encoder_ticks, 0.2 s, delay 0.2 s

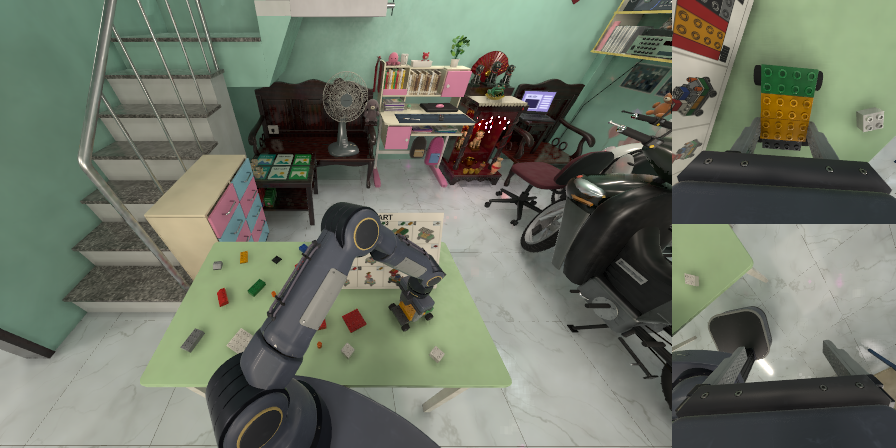R joints 10 -17 -26 114 -25 70 -24, 221 -441 1015, 0 1 -100, -10 -99 -1, 110. L joints -23 66 6 81 -33 47 8, 488 -46 770, 1 0 -100, -69 -72 0, 63. Torso joints 484. Base. Camera 48 32 1504, 67 30 -68, 40 -91 0
2159,1856,1748,3350,1767,2846,1779,110,1782,2797,2113,2974,1674,2578,2140,63,484,0,0,2048

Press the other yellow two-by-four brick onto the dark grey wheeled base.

2160,1856,1748,3350,1767,2846,1779,110,1783,2800,2113,2971,1676,2582,2138,52,484,0,0,2048
